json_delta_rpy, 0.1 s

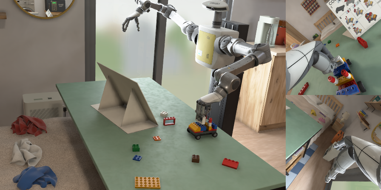R 510 -445 332, 0 0 -100, 100 0 0, 104, tips 9 -10 133, 25 112 135, 6 113 135, -11 113 131. L 578 747 94, 16 0 -99, -99 -5 -16, 0, tips 18 -43 132, 18 -55 133, 7 -48 68, -11 -47 60. Base. Camera 1443 2004 749, -37 -86 -34, -92 38 6

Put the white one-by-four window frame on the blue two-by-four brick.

{"left": {"position": {"x": -0.5, "y": -1.1, "z": 0.0}}}
